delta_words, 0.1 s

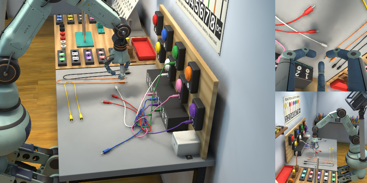R -55 898 1627, -3 99 12, -32 -12 94, 30, tips 0 -23 132, 20 12 132, -20 12 132. Base. Camera 988, 2 52 86, 100 -4 0

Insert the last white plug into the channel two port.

R left 3 down 7 away 1 ccw 1 close 1t500500500i500500500m500500500 B500500500
